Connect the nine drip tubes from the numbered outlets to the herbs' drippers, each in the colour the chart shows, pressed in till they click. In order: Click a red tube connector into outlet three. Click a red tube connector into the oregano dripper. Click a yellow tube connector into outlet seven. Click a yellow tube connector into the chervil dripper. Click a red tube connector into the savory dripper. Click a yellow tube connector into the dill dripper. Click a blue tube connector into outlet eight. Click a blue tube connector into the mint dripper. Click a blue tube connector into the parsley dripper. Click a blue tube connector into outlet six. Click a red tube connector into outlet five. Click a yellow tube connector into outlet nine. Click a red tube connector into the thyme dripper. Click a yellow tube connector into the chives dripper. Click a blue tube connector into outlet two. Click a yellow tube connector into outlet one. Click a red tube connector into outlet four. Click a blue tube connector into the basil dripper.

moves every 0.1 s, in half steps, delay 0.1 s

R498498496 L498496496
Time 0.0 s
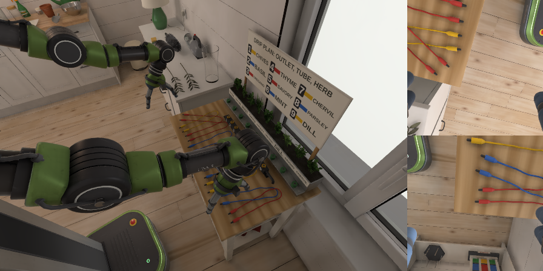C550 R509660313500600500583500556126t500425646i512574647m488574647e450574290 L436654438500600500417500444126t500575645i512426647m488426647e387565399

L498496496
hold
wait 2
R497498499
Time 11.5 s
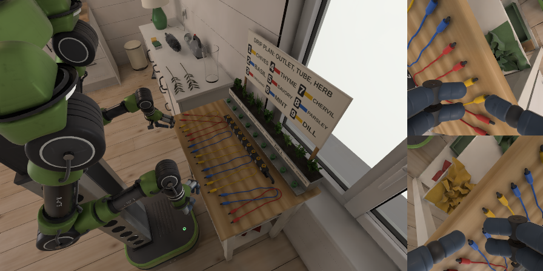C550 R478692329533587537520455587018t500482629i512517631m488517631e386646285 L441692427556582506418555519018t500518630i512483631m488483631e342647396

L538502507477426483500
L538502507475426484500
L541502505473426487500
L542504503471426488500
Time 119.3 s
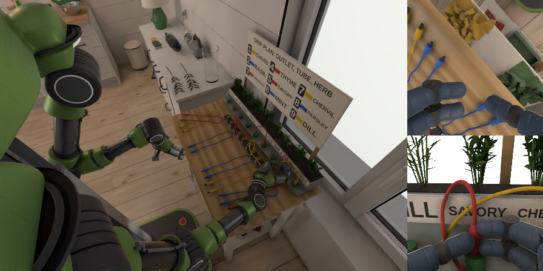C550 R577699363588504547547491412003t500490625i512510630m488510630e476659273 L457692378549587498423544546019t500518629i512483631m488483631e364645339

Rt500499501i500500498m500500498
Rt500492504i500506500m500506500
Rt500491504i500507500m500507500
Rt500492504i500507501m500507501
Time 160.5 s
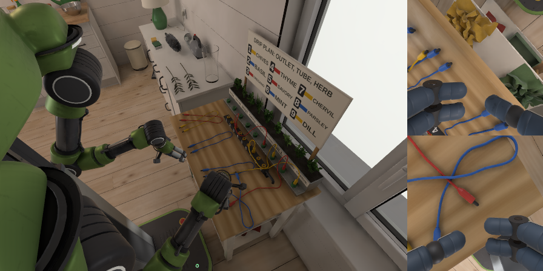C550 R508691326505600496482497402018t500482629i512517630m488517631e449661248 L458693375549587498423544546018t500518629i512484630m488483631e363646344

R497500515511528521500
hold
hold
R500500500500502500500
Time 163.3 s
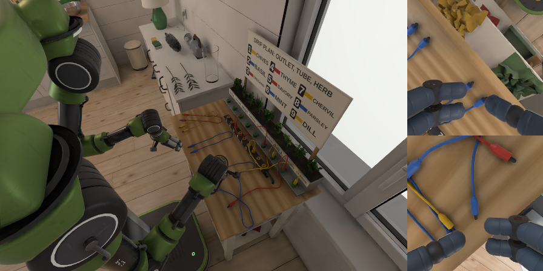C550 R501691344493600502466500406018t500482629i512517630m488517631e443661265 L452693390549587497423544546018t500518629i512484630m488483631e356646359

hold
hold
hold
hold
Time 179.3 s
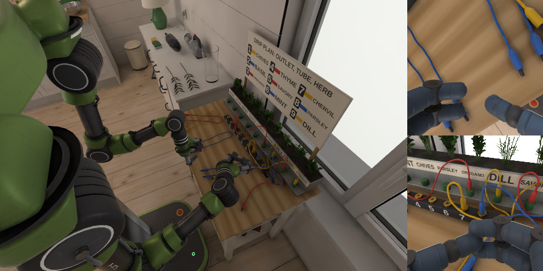C550 R529681363563550559571494430000t500499625i512502628m488502628e440661264 L479693380535591524472534411018t500518629i512484630m488483631e382658370

R469502419452480457500t500500501i500500501m500500501 L529506457461442537500
R468514413452466448500t500497503i500502502m500502502 L526508459464446539500
R468520410451462449500t500497501m500502501 L520516469470456538500
R469522408448460453500i500501500 L513524482477466533500
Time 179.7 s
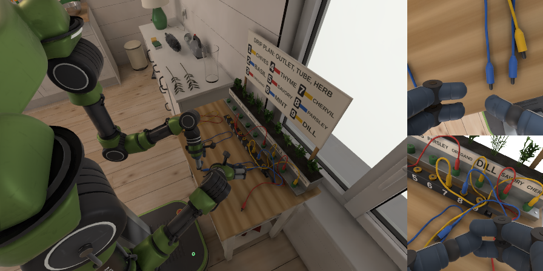C550 R525680350569555547571462441000t500497628i512504630m488504630e434659259 L484695372509599509501509400018t500518629i512484630m488483631e397661373

R469524408445458457500t500499500 L507524492484478522500
R468526406443456460500i500500499m500499500 L501516497492488511500
R469524403441454466500 L499506498
R467526400441454470500t500501500
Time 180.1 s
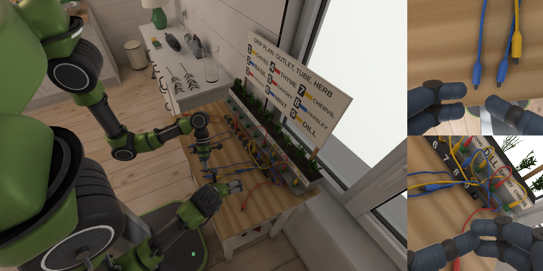C550 R519684333571551549566427481000t500496628i512504630m488505630e421654251 L486699370493600499517500401018t500518629i512484630m488483631e404662373

R468526397438454476500
R465526396436452482500i500499500
R460526394435452489500
R454524396436450495500
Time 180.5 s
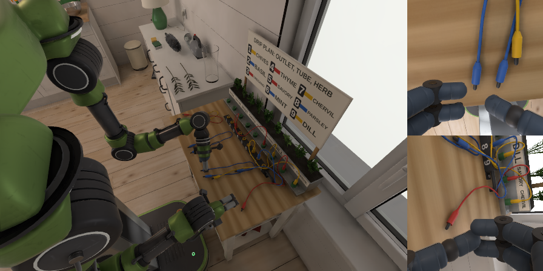C550 R513689315564559548553420527000t500496628i512504630m488504630e411650251 L486699370493600499517500401018t500518629i512484630m488483631e404662373

R445520405439448501500t500498501i500501500m500501500
R436514418442446506500t500492501i500507500m500507500
R435508437448446509500t500487501i500512500m500511500
R438502456458448511500t500488501i500511500m500511500
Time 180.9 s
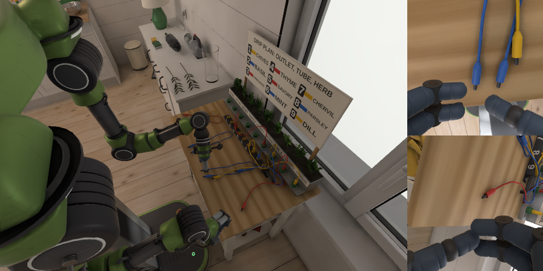C550 R505692301552573544541434563000t500494628i512506630m488506630e405648252 L486699370493600499517500401018t500518629i512484630m488483631e404662373

R446500470467456511500
R457498480475464509500
R471500488483476507500
hold
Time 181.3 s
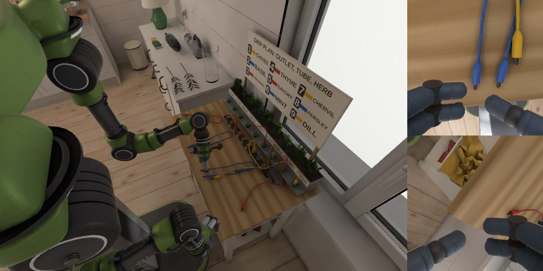C550 R495693294536585539523452585017t500482629i512516630m488517630e403645248 L486699370493600499517500401018t500518629i512484630m488483631e404662373

hold
hold
hold
hold
L504518500
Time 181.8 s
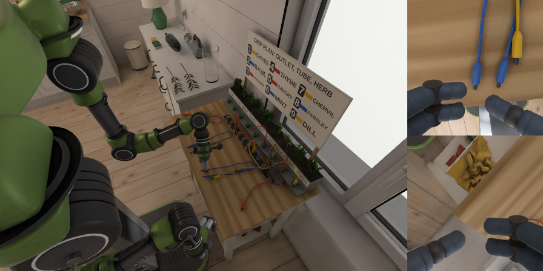C550 R493693293532587537519456587018t500482629i512517630m488517631e404645247 L486699370493600499517500401018t500518629i512484630m488483631e404662373

L509538500
L512550501
L509552500
L504546500
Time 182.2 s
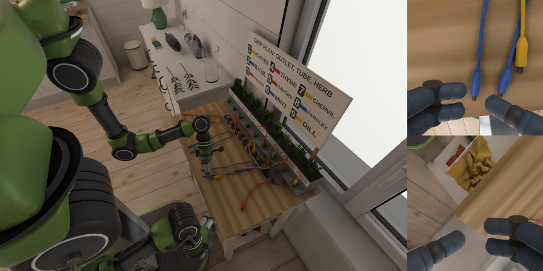C550 R493693293532587537519455587018t500482629i512517630m488517631e404645247 L488706370493600499517500401018t500518629i512484630m488483631e404662374

L500540500
L500534500
L498530501
L500520500
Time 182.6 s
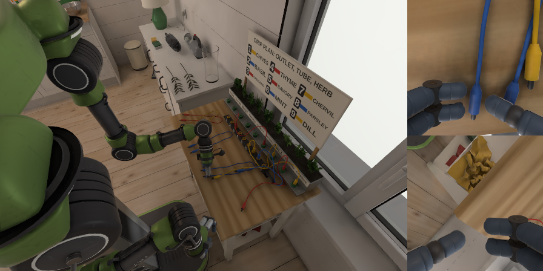C550 R493693293532587537519455587018t500482629i512517630m488517631e404645247 L488712370493600499517500401018t500518629i512484630m488483631e404662374

hold
L498506501
Lt500497501i500504500m500504500
L498506501i500505500m500505500
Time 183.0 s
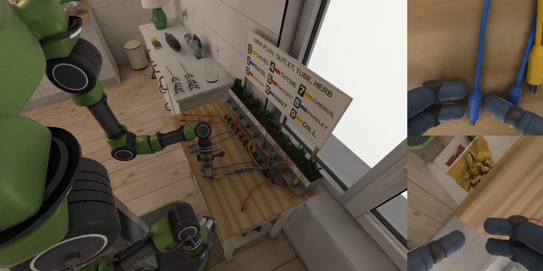C550 R493693293532587537519455587018t500482629i512517630m488517631e404645247 L488713370493600498517500401017t500517628i512484630m488483631e404662373

Lt500496501m500505500
Lt500496501i500505500m500505499
Li500504500m500505499
Lt500501501i500499500m500501500
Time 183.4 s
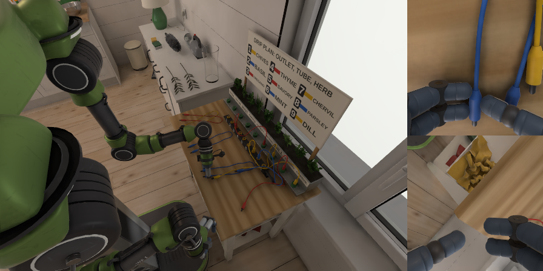C550 R493693293532587537519455587018t500482629i512517630m488517631e404645247 L488713369494600498517499401008t500513628i512489630m488488631e404662373

Lt500495497i500504498m500505497
Lt500488492i500509495m500510494
Lt500484488i500513492m500513491
L498506501t500485490m500513492
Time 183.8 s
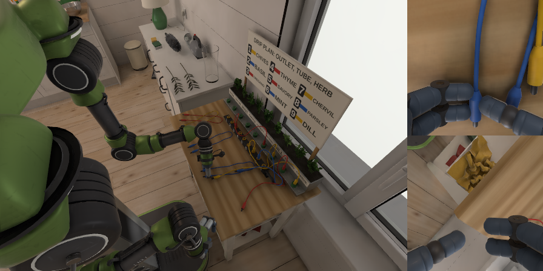C550 R493693293532587537519455587018t500482629i512517630m488517631e404645247 L488713370493600499517500401004t500511626i512490629m488490630e404662373

Li500512494
hold
L498502501
L498494501
L498486501
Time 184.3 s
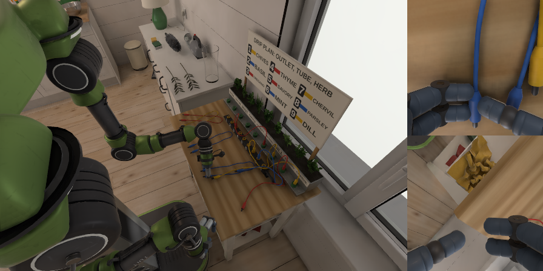C550 R493693293532587537519455587018t500482629i512517630m488517631e404645247 L488713370493600499517500401004t500511626i512490629m488490630e404662374

L498476501
L500468500
L499462498
L499460498
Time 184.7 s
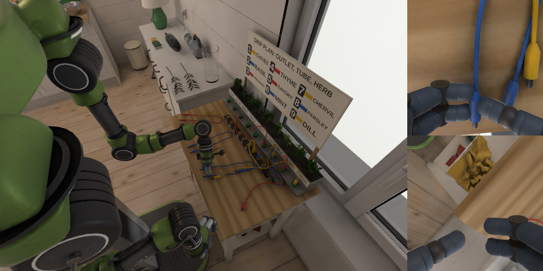C550 R493693293532587537519455587018t500482629i512517630m488517631e404645247 L488710370493600499517500401004t500511626i512490629m488490630e404662374

L499470498
L500484500
hold
hold
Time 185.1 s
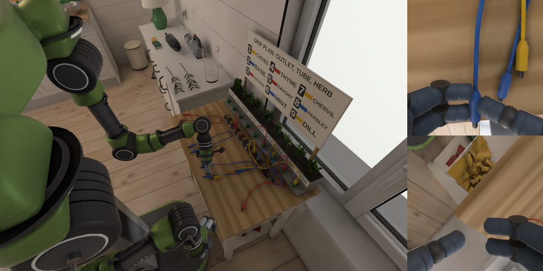C550 R493693293532587537519455587018t500482629i512517630m488517631e404645247 L488705370493600499517500401004t500511626i512490629m488490630e405662374

hold
L497468499502504490500
L496434502503508480500
L498400510505510463500
L501386524507508453500
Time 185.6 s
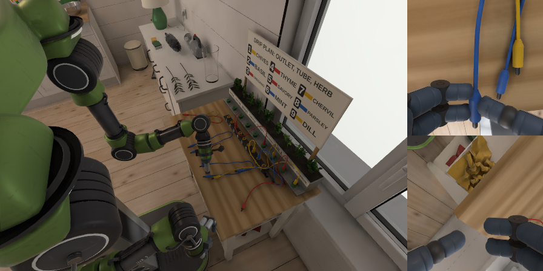C550 R493693293532587537519455587018t500482629i512517630m488517631e404645247 L488701370498600499515500401004t500511626i512490630m488490630e403662373

L511394555507502453500
L524414589508494460500
L537442616508488468500
L543464629509486475500
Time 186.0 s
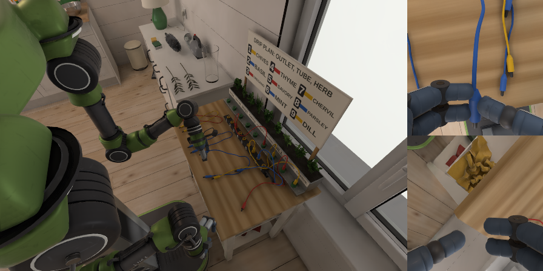C550 R493693293532587537519455587018t500482629i512517630m488517631e404645247 L491682380526597504514500401004t500511626i512490630m488490630e400661371

L544478635509486479500
L545482637511488483500
L548484638511490483500
L551484636510494485500
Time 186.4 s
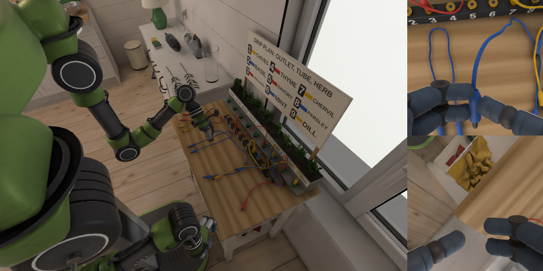C550 R493693293532587537519455587018t500482629i512517630m488517631e404645247 L499677403537592511521503402004t500511626i512490630m488490630e409662375

L561488633509498486500
L572490627508504489500
L583492619505508493500
L590494611502512492500
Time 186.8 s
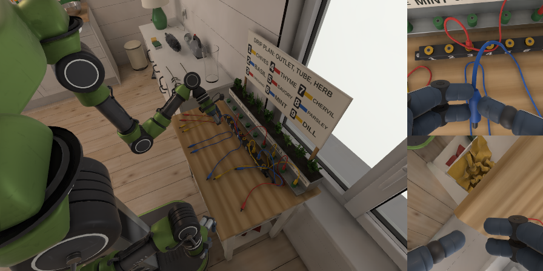C550 R493693293532587537519455587018t500482629i512517630m488517631e404645247 L510675425544589514522505402004t500511626i512490630m488490630e423660387

L589496595502514483500
L584500582505514470500
L571506566508512451500
L561512556513508434500
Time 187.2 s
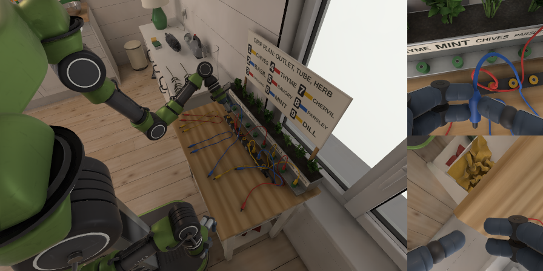C550 R493693294532587537519456587018t500482629i512517630m488517631e404645247 L524675440552585512515505401004t500511626i512490630m488490630e432656397

L556528550518502423500
L553542544520496419500
L540552533519496420500
L524554519517500421500
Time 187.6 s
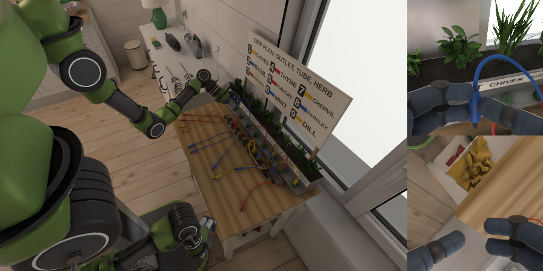C550 R493693293532587537519455587018t500482629i512517630m488517631e403645247 L536678450581556515514507401004t500511626i512490630m488490630e429656397

L509552509515500426500
L502548504514496436500
L501546502511492453500
L502546499507494471500
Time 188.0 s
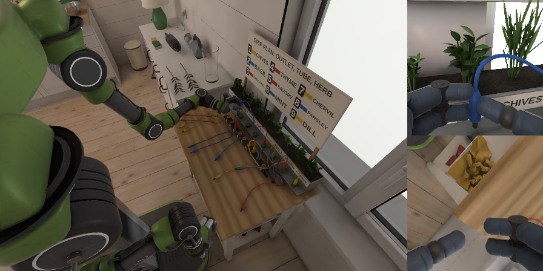C550 R493693294532587537519456587018t500482629i512517630m488517631e404645247 L540686453597515519517509402004t500511626i512490630m488490630e427657396

L501532497504496486500
L499516498
hold
hold
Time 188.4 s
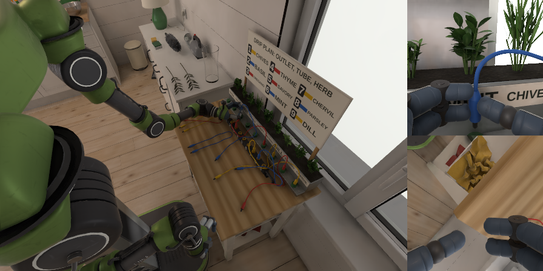C550 R493693294532587537519456587018t500482629i512517630m488517631e404645247 L540692453598502522522509403004t500510626i512490630m488490630e429656398

hold
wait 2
L500498496
hold
hold
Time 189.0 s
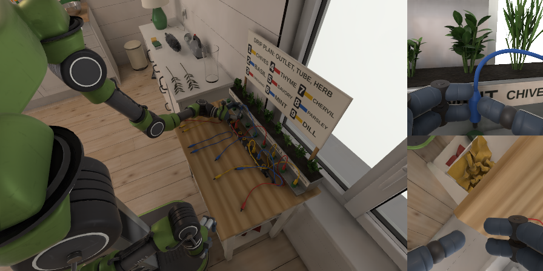C550 R493693294532587537519456587018t500482629i512517630m488517631e404645247 L540692453598502522522509403004t500510626i512490630m488490630e429656398

hold
hold
L493506499
L488512499
L491516500
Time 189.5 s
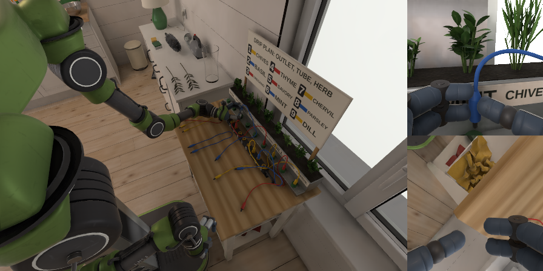C550 R493693293532587537519456587018t500482629i512517630m488517631e404645247 L540692453598502522522509403004t500510626i512490630m488490630e429656398

L496512500
L503510501
L504508500
L504508500
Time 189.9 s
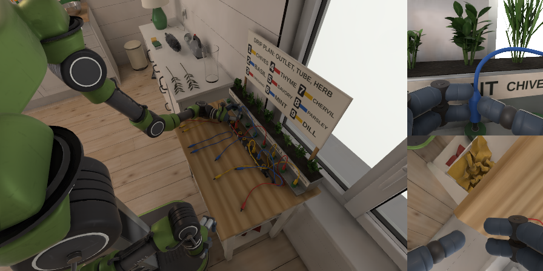C550 R493693294532587537519456587018t500482629i512517630m488517631e404645247 L539695453598502522522509403004t500510626i512490630m488490630e429656399

L502508499
L499508498
L497510499
hold
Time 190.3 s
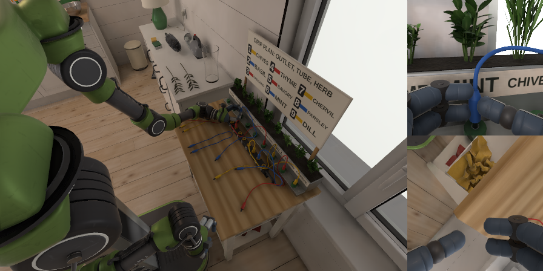C550 R493693293532587537519455587018t500482629i512517630m488517631e404645247 L540696453598502522522509403004t500510626i512490630m488490630e430655400

hold
L499506498
hold
hold
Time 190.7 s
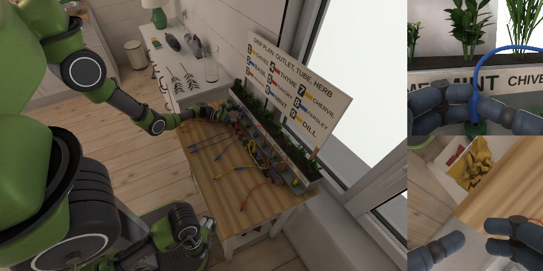C550 R493693293532587537519455587018t500482629i512517630m488517631e404645247 L540697453598502522522509403004t500510626i512490630m488490630e431655401

hold
L497508499
L497512499
L497516499
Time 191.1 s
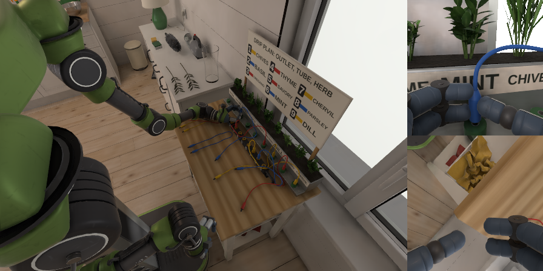C550 R493693293532587537519455587018t500482629i512517630m488517631e404645247 L540697453598502522522510403004t500510626i512490630m488490630e431655401

L497520499
L497524499
L497526499
hold
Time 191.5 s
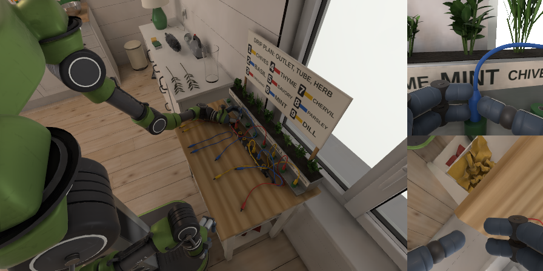C550 R493693293532587537519455587018t500482629i512517630m488517631e404645247 L540699453598502522522510403004t500510626i512490630m488490630e432654402

L497518499
hold
hold
L499508498500500500500
L499500498t500487492
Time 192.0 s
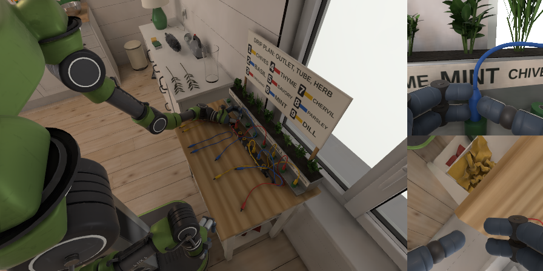C550 R493693293532587537519455587018t500482629i512517630m488517631e404645247 L540699453598501522522510403004t500510626i512490630m488490630e432654402

L499498498t500491495i500508495m500508495
Lt500500501i500500499m500500499
Lt500507503i500494500m500494500
Lt500508503i500493500m500493500
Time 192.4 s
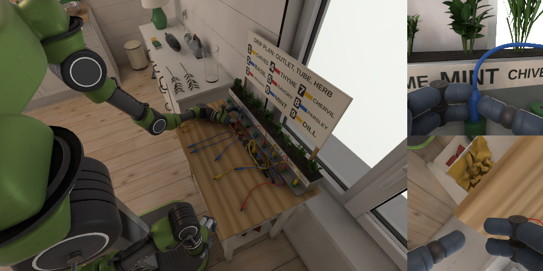C550 R493693294532587537519456587018t500482629i512517630m488517631e404645247 L539699453598502522521510403006t500511627i512488630m488488630e431655401

Lt500508503
L498498501m500497501
L490496498t500503502i500500501
L482496496t500502501
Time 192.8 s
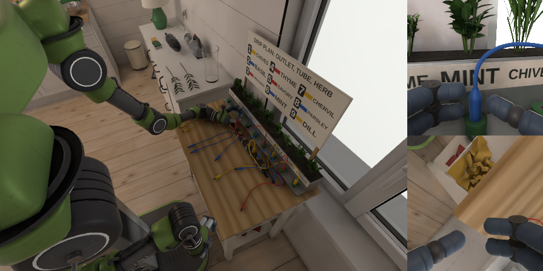C550 R493693294532587537519456587018t500482629i512517630m488517631e404645247 L540699453598502522522510403020t500519630i512482630m488483630e431654401

L473494492m500501500
L468494490t500496500i500504500m500504500
L464490492t500494499i500506500m500505500
L463488490t500494499m500505500
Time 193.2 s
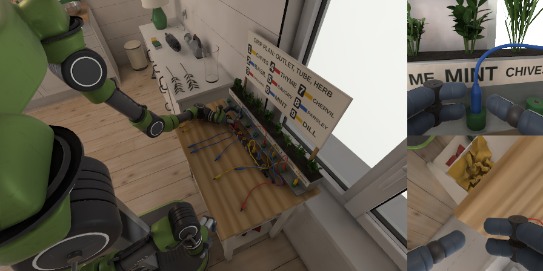C550 R493693294532587537519456587018t500482629i512517630m488517631e404645247 L535698452598502522521510403017t500518630i512485631m488484631e428656399

L466482491t500494500i500506500m500505500
L468476492t500495500i500506500m500505500
L472466494500504504500t500495500i500506500m500505500
L469454494498508510500t500494500i500506500m500505500
